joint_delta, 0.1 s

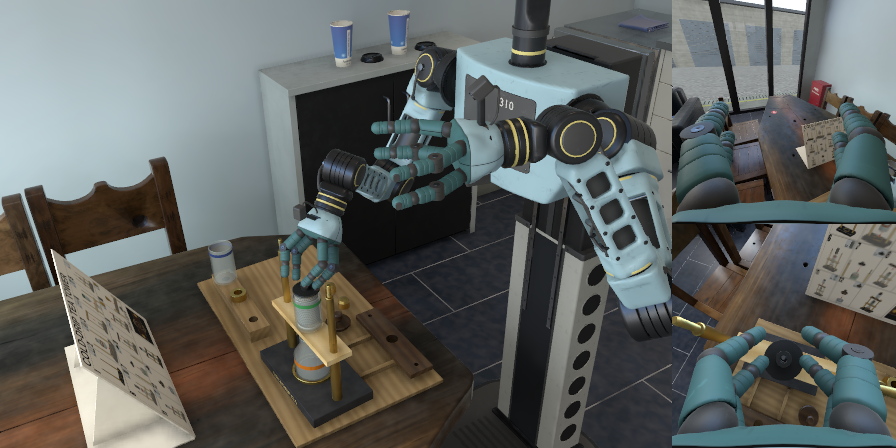R joints 19 11 -31 116 11 -86 106, 522 -53 277, 59 24 -77, 37 -93 0, 36, tips 18 -26 131, 19 26 131, -19 26 131, -19 -26 131. L joints 29 47 14 131 -120 67 -76, 518 271 645, 93 -37 -7, -37 -93 2, 112, tips 19 66 131, 19 -66 131, -19 -66 131, -19 66 131. Torso joints 759. Base. Camera 900 886 992, -38 -77 -51, -88 47 -6

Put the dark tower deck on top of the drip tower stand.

R504520512565550426484501t500500500i500500500m500499499r500500500 L499500500501500500500500i500500500 B500500500
